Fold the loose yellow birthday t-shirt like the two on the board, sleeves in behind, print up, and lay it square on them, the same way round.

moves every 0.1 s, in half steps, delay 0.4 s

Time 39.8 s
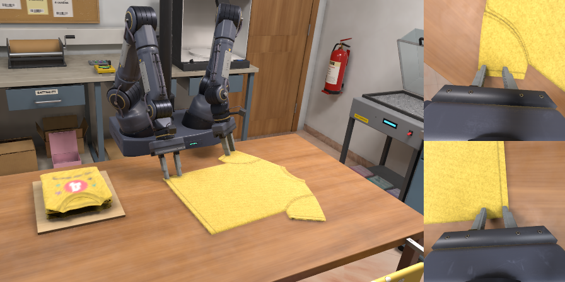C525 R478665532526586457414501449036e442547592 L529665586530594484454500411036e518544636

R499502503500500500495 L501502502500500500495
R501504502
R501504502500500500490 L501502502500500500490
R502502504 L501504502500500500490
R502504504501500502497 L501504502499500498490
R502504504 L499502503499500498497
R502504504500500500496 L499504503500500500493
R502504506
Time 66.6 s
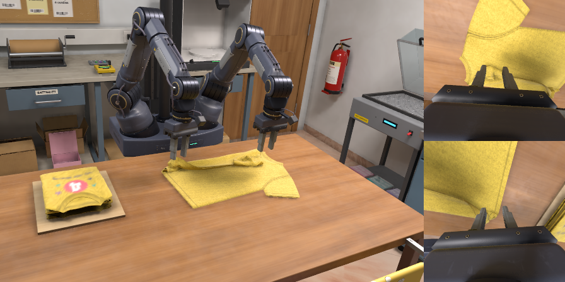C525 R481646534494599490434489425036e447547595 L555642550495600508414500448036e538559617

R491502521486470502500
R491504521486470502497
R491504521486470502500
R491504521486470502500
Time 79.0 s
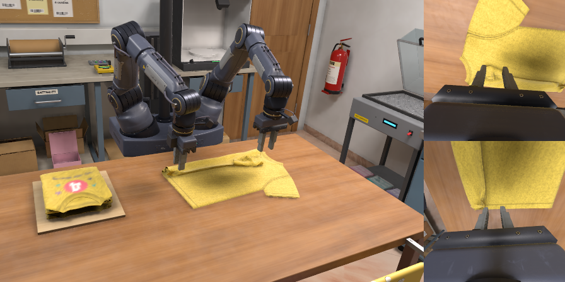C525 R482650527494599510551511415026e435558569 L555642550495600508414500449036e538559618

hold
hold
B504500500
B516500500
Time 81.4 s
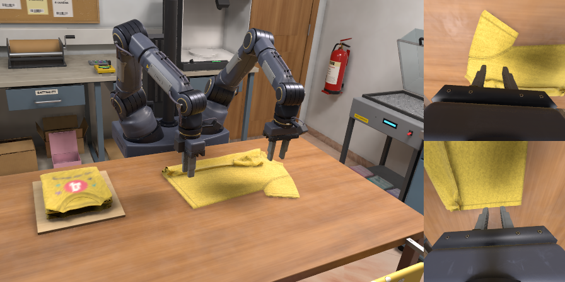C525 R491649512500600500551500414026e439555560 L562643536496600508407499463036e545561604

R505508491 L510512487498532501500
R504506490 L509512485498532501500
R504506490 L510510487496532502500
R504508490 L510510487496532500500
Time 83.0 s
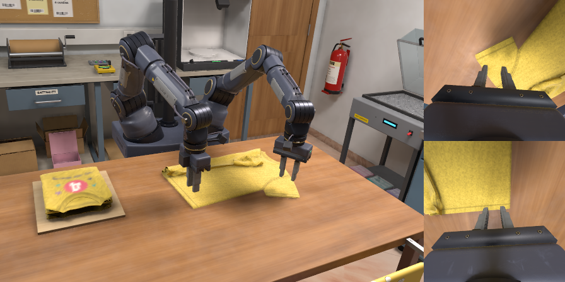C525 R495656502500600500551500414026e445563553 L572654523500600503416498555030e553574595

R503506492 L507510491498526501500
R502504495 L505508491498524501500
R502502495 L508506493497522499497
R502502495 L506506493497520499497
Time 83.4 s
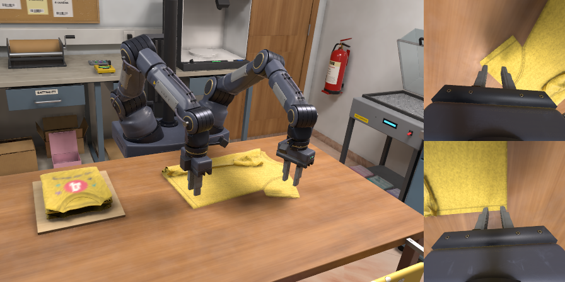C525 R496657500500600500551500414027e446565551 L574656520500600501430499572030e555577593

R502504495 L504504494500516500500
L501502497500508500497
L500500500500502500497
hold
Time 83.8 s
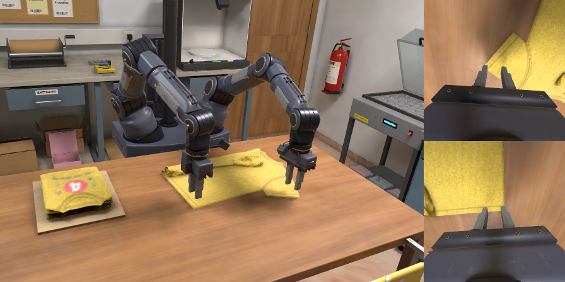C525 R497658498500600500551500414029e447566550 L576658518500600500444500583030e557580592

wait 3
R499502503 L500502504
R499506503 L500506506
R496512502 L503510507
R496514502 L503514507
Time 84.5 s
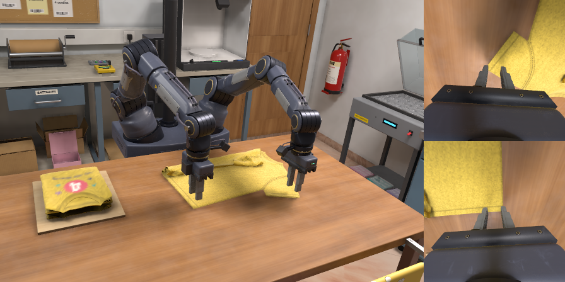C525 R497659497500600500551500414029e448567549 L576659517500600500449500586027e557582591

R496514502 L503516507
R496514502 L501514508
R496512502 L501510508497502499500
R498508501 L502508506
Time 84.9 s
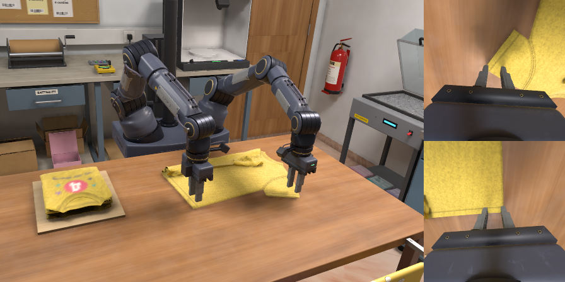C525 R497661497500600500551500414029e448568549 L577661518500600500448500586027e558582591

L502504504500500500500
hold
R499498503
hold
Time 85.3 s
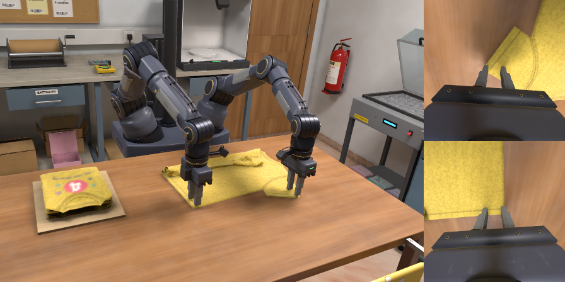C525 R497664497500600500551500414029e448569548 L577664519500600500449501586027e558582592

L499498503
R499502503 L499500503
R498504501 L499504503
R498506501 L499506503
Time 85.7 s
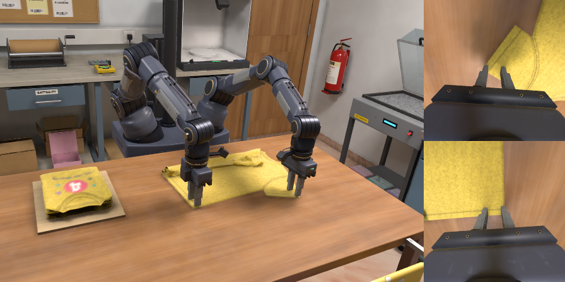C525 R497664497500600500551500414029e448569548 L577665519500600500449500586027e559582592

R500506500500498500497 L499506503
R499506503500498500508 L499504503
R499504503 L499506503
R499506503
L499506503
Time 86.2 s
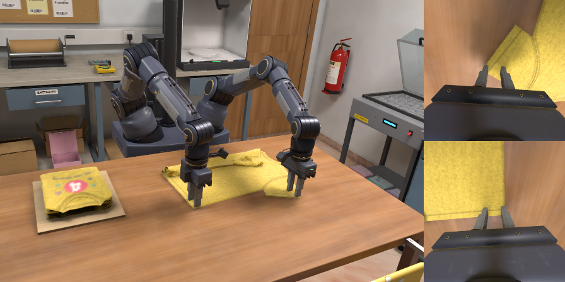C525 R497665497500600500551500414029e449569547 L577665519500600500449500586027e559583592

hold
R499504503500500500496 L499506503500500500496
L497506503
R498504505 L498506505
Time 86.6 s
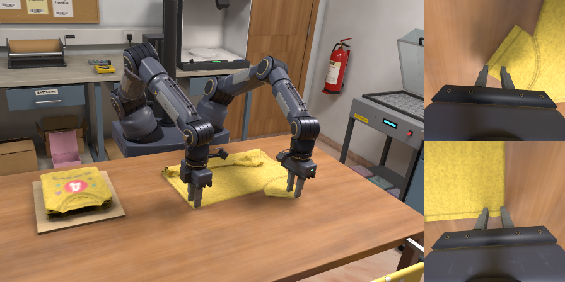C525 R497666497500600500552500414027e449570547 L577666519500600500449500586027e559583592

R496504506 L496506506
R496504506 L496506506500500500496
R496504506500500500496 L496506506500500500496
L496504506500500500496
R496504506500500500496 L496504506500500500496
R495506509 L496504506502500499496
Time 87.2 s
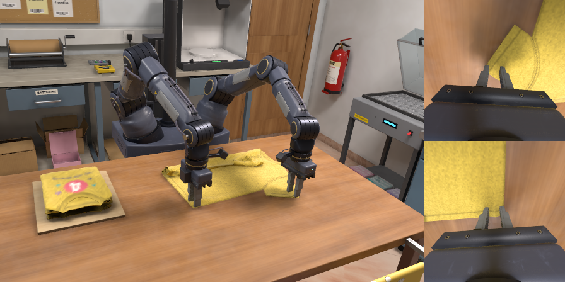C525 R496666498500600500552500414023e449569547 L577666519500600499449501586023e559582592

R497504508500500500496 L497506508502500499496
R497504508 L496506506500500500497
R496504506500500500497 L496504506501500502497
R494504507 L497504508
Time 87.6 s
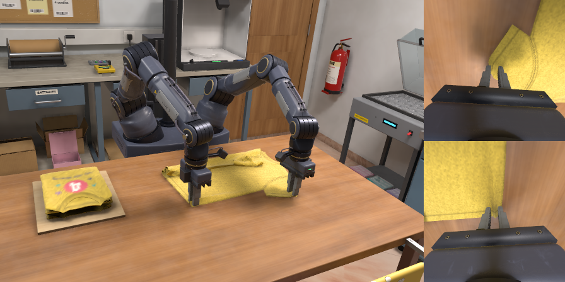C525 R496666498500600500552500414015e448569548 L577666520500600499449501586015e559581593

R496504506500502500497 L497506508500500500497
R494506507
R496504506 L496506506
hold
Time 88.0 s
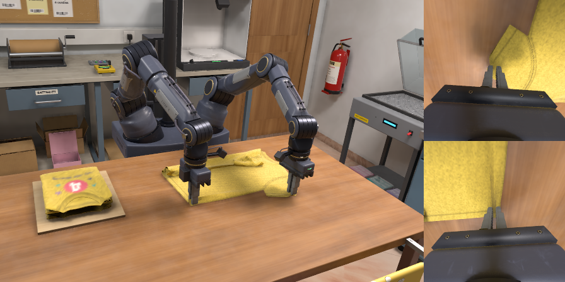C525 R496666499500600499552499415006e448568548 L576666521500600499449501586007e559581593

L497504503
R497506503502500499506
hold
L497506503
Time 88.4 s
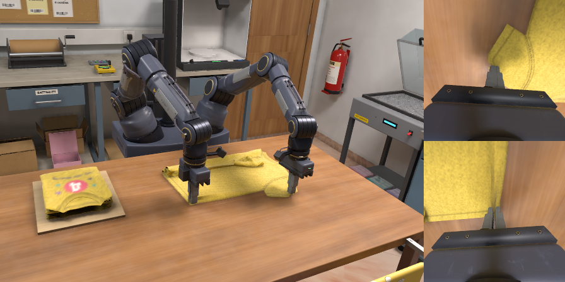C525 R495666500500600499551499414004e447568549 L576666521500600499449501586000e559580594

R497506503501500502500
hold
hold
hold
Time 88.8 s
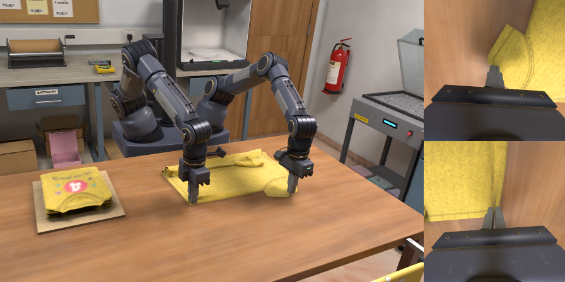C525 R495666500501600500551499414004e447568548 L576666521500600499449501586000e559580594

hold
L498498501
hold
L500496500
L500490500
L500484500
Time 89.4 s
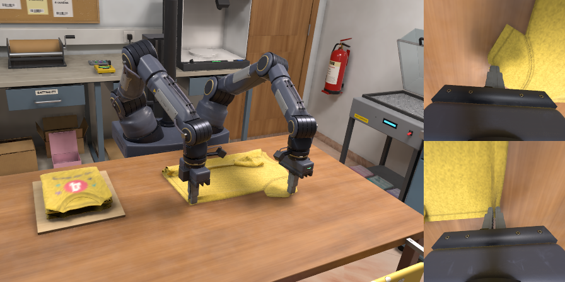C525 R495666500500600500551500414004e448568548 L576666521500600499449501586000e559580594

L499482498500500500513
L499484498
L499486498503500501528
L500486500
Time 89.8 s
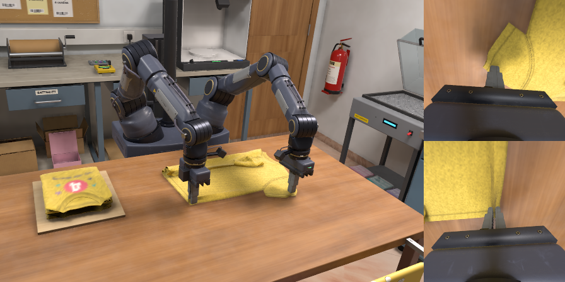C525 R495666500500600500551500414004e447568548 L576665521500600499449501586000e559580594

L500488500500500500524
L500488500500500500500
hold
L498496501
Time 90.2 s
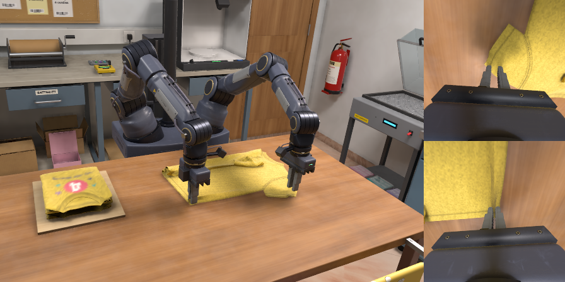C525 R495666500500600500551500414004e447568548 L576661521500600500449499586021e558580594

hold
hold
hold
L497502503
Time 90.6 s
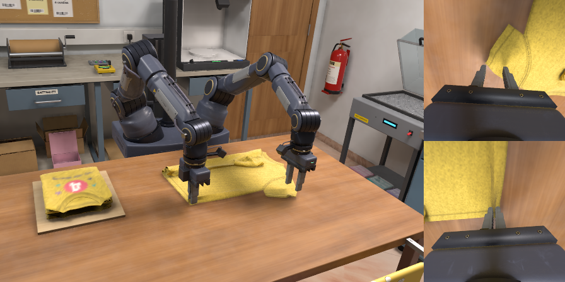C525 R495666500500600500551500414004e447568548 L577660520499600501449499586038e558580593

L493506505
L492510506
L490512506
L490512506
L490512506499500498500
L490510506
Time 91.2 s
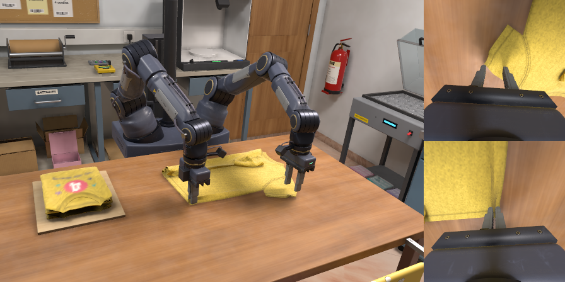C525 R495666500500600500551500414004e447568548 L576661521499600501449499586038e558580594

L492506506
L495504504
hold
hold
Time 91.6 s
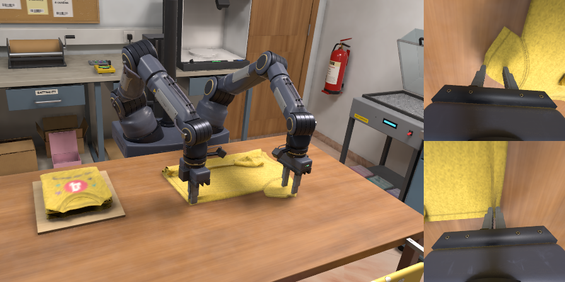C525 R495666500500600500551500414004e447568548 L574664522500600501449500586038e558579594

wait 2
L498502501
L498504501
L501506502
L501506502
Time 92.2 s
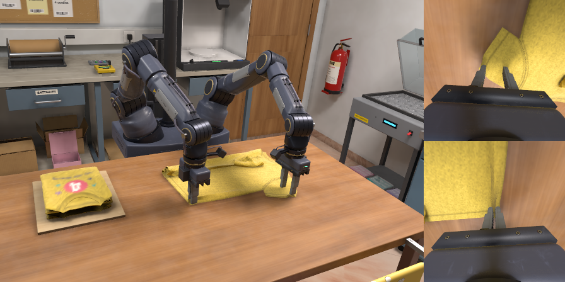C525 R495666500500600500551500414004e447568548 L573665522500600500449500586038e558578594

L498506501
L498506501
hold
hold
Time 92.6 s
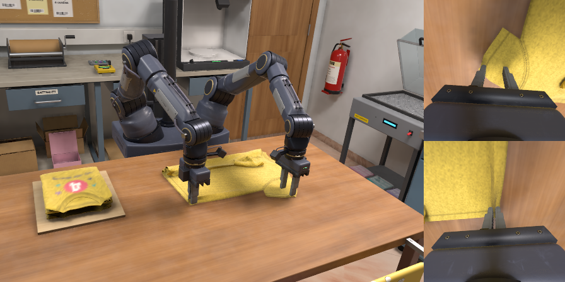C525 R495666500500600500551500414004e447568548 L573666522500600500449500586038e558579594

hold
L499506503500500500496
L497504503
L496504506500500500490
L496506506500500500490
L494504507501500502490
L496504506501500502497
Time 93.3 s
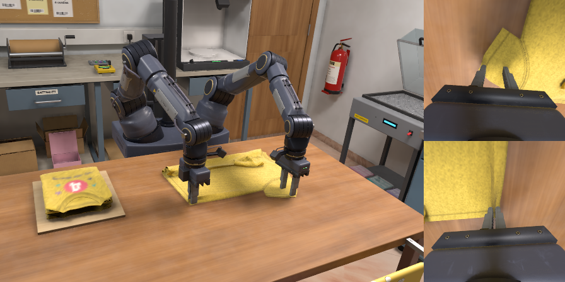C525 R495666500500600500551500414004e448568548 L573666522500600500449500586038e558579594

L497506508500500500492
L495506509
L496506506502500499497
L496504506
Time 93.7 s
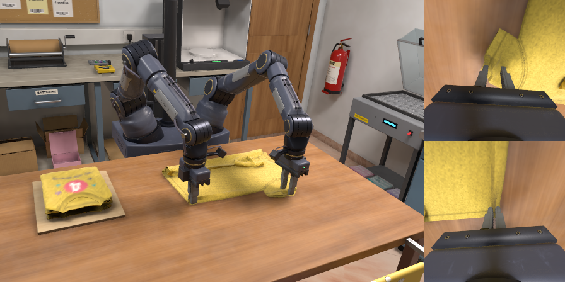C525 R495666500500600500551500414004e448568548 L573666523500600500449500586028e558578594

L497504508500500500494
L495506509
L497506508501500502497
L496504506
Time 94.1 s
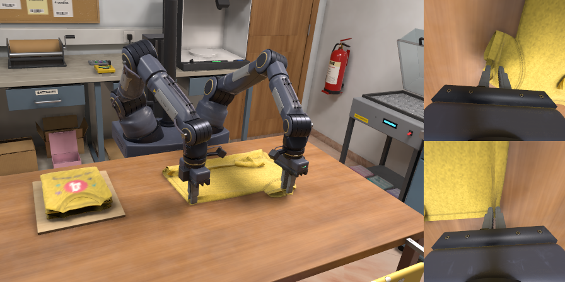C525 R495666500500600500551500414004e448568548 L572666523500600500449500586017e558577595

L496506506502500499497
L495506509
hold
L495506509
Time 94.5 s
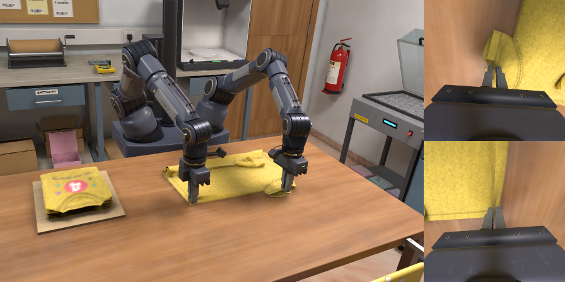C525 R495666500500600500551500414004e448568548 L572666524500600499448501586007e558577596

hold
L496504506501500502490
hold
L497506503
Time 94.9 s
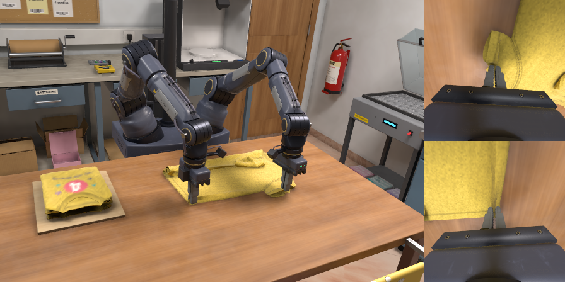C525 R495666500500600500551500414004e448568548 L572666525501600499448501586003e558576596

hold
hold
R498502505500500500500 L498500505
R498498505499500498500 L497496508499500498500
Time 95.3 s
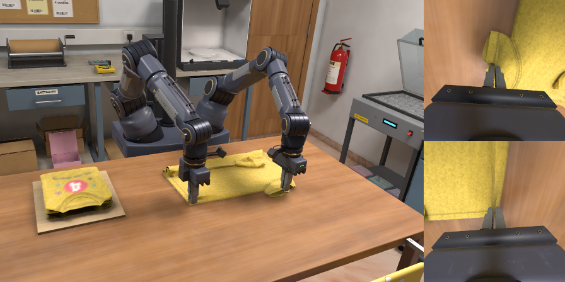C525 R495666500500600500551500414004e448568548 L571666525500600499448501586003e558576597

R496496506497500499500 L495490509
R496494506497500499500 L495484509497500499500
R496492506497500499500 L495482509497500499500
R498490505497500499500 L495482509497500499500
R498488505497500497500 L493482509497500499500
R498490505497500497500 L494482511497500497500
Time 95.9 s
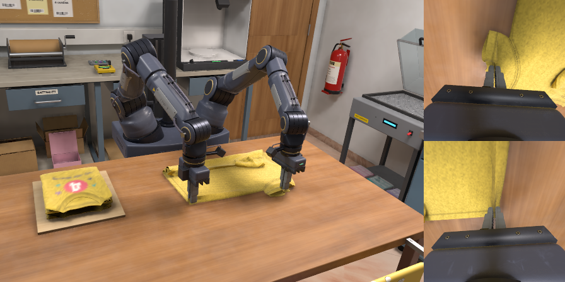C525 R495665500501600499552498414004e447567549 L571665526501600499449501586003e558574598

R497492508497500497500 L494480511497500497500
R496490506495500498500 L493480514495500498500
R496490506495500498500 L493478514495500498500
R497490508492500497500 L492476516492500497500
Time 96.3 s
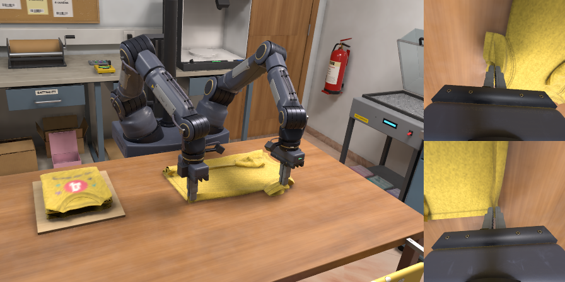C525 R494664501502600497551496414004e446565551 L570661528502600497449504586003e557571600

R495490509491500495500 L490476517491500495500
R493490509491500495500 L489476520493500494500
R493492509492500497500 L487476521494500496500
R494494511492500497500 L488478522492500497500
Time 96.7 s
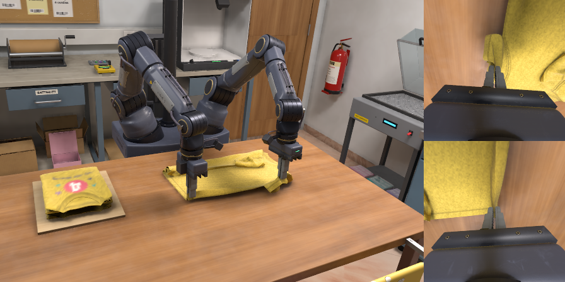C525 R494662502504600493551492415004e444562553 L569657530504600493449508585003e556566605

R496494510491500495500 L489482522491500495500
R494494511491500493500 L488482522491500495500
R494496511489500494500 L488484522490500496500
R494496511489500494500 L488484522489500494500
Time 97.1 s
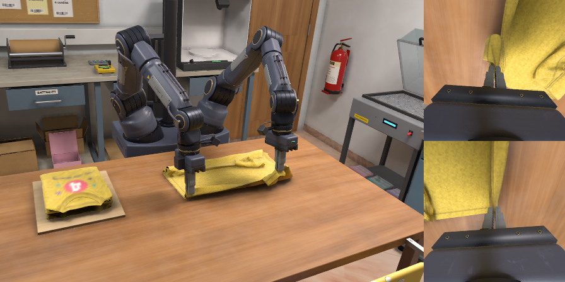C525 R493660504507599487551485415004e441559556 L566652534507599488449514585003e554560611

R494496511489500494500 L486486525489500494500
R492496512489500494500 L485488526489500494500
R492498512487500495500 L486492525489500494500
R492498512486500493500 L486496525490500496500
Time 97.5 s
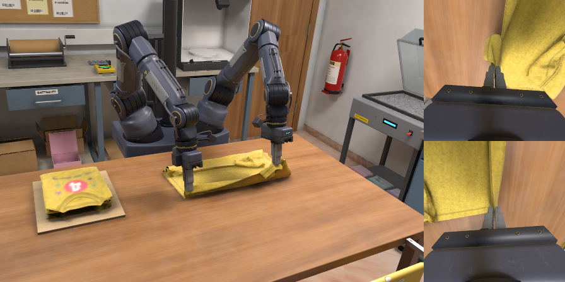C525 R492660506511597480550477417004e439556559 L564649539511597480450522584003e552555618

R494500511486500493500 L485504528489500494500
R494502511488500492500 L484510528489500494500
R494504511486500493500 L485516528488500492500
R494504511486500493500 L485518528489500494500
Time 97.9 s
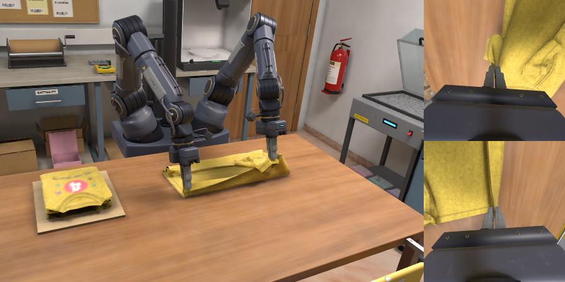C525 R490659508516594471549467419004e437552564 L561647544515595472451531581003e550550626

R494504511489500494500 L485516526489500494500
R494504511489500494500 L486516525489500494500
R493504509489500494500 L486516523489500494500
R495504509489500494500 L488516522489500494500
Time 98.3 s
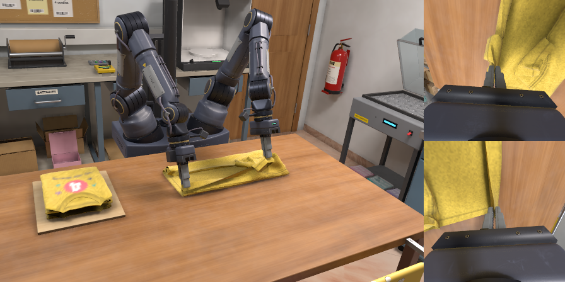C525 R489660510521590462547457423004e438550569 L558649549520591465453540578003e547547631

R495504509490500496500 L489516522491500493500
R495504509490500496500 L491514521491500493500
R497504508491500495500 L490512519491500493500
R497502508491500495500 L490512517491500495500
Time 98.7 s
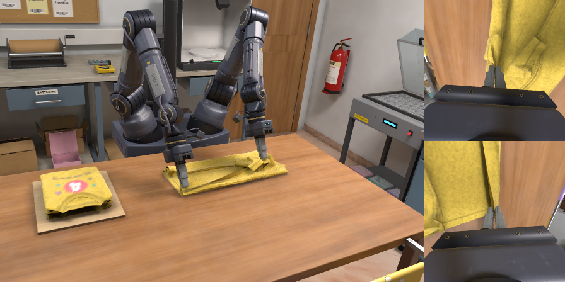C525 R488661512525586455544448427004e443548574 L555653554523587457455549575003e543545633

R496500506491500495500 L491510515492500497500e488500492
R496500506491500495500 L493508514492500497500e500502496
R496502506492500497500 L492506512492500497500
R496502506493500499500 L492506512492498497500
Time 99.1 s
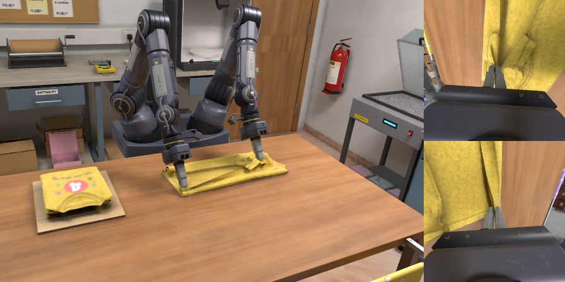C525 R488662513529581450542442430004e454548582 L553656558527583452458556572003e536544632

R498500505495500498500 L496504510495500498500
R497500503494500496500 L495502509495500498500
R497500503 L494502507495500498500
R497500503495500498500 L496502506495500498500
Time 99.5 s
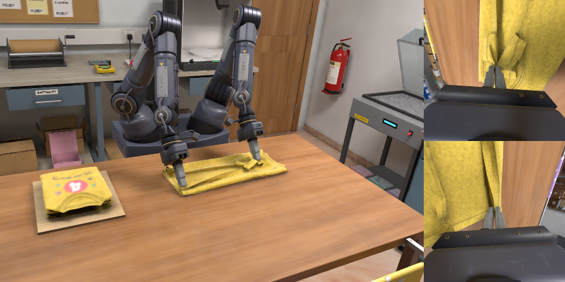C525 R487662515531578445541437434004e462550587 L552659561529580447459560568003e536544631

L497500503497500497500
hold
hold
R499498503 L499498503
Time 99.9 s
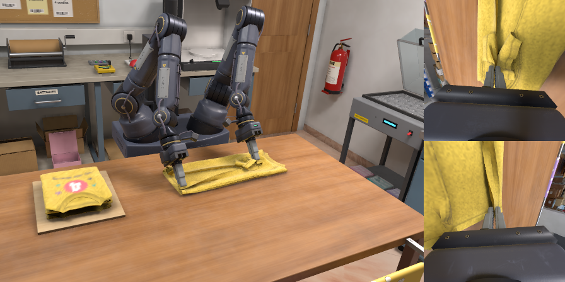C525 R487663515532575442539434436004e467552590 L551660563530577444460563566003e538545631

hold
hold
R497498503 L497498503
R496500506
R496498506 L495498504
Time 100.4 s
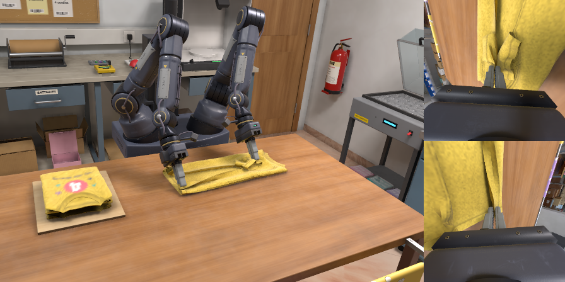C525 R487663515533574441539433437004e469553591 L551660563531577444460564566003e539545631

R496498506 L495498504
L496496506
R498498505
R498498505502500499500 L498498505501500502500
R496498506503500501510 L495498504503500501510
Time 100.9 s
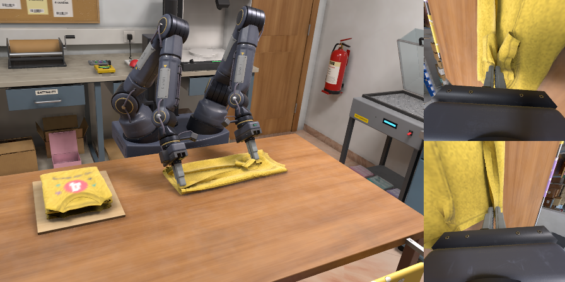C525 R486663516533574441539433437004e469552591 L550660563531577444460564566003e539545631

R495496504503500503505 L495496504504500500507
R498496505505500502511 L497496503505500502515
R497496503507500501500 L498496505506500504500
R495496504506500504500 L496496506506500504500
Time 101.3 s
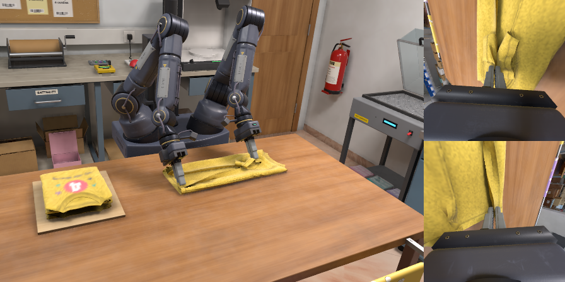C525 R486662517533574442539433437004e468552592 L550659564531577444460564566003e539544632

R495498509509500505500 L495496509509500505500
R494500511511500506500 L494498511510500504500
R493500514514500507500 L493498514513500505500
R491500515515500509500 L490498517514500507500e480494508
